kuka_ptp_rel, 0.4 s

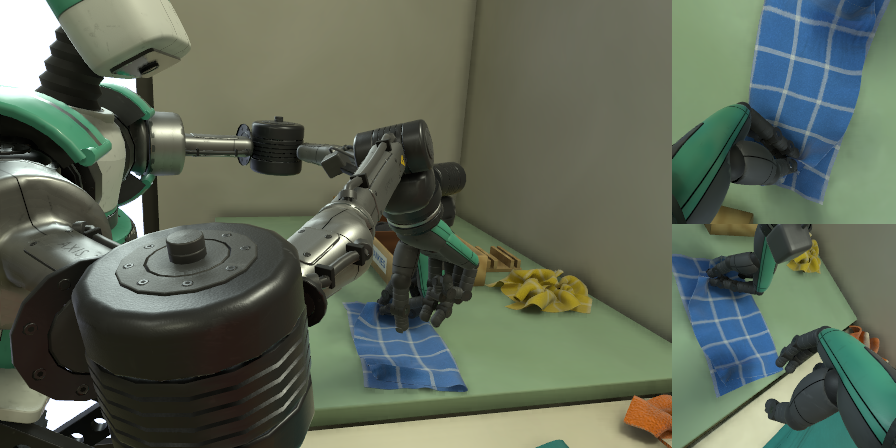R joints 101 60 -77 123 77 -73 34, 495 -133 106, -10 -5 -99, 86 50 -11, 40, tips 15 19 124, 23 74 125, 7 74 125, -10 40 66, -21 39 60. L joints 103 19 -91 74 89 -96 8, 530 75 29, -47 53 -70, -48 51 71, 0, tips 15 -39 126, 24 -50 126, 6 -51 127, -10 -42 57, -22 -41 52. Torso joints 139. Base. Camera 261 -688 377, 22 94 -26, 98 -21 4

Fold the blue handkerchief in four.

R: GRIP(40.2)
L: PTP_REL {A1 0.10, A2 2.16, A3 0.79, A4 3.03, A5 -0.29, A6 1.21, A7 0.82}
L: GRIP(6.3)
L: SET_thumb({thumb_x -0.1, thumb_y 9.0, thumb_z 1.0})
L: SET_index({index_x 0.5, index_y -9.0, index_z 0.6})
L: SET_middle({middle_x 0.0, middle_y -9.3, middle_z 0.7})
L: SET_ring({ring_x 0.1, ring_y 0.7, ring_z 3.5})
L: SET_little({little_x 0.4, little_y 1.2, little_z 4.1})
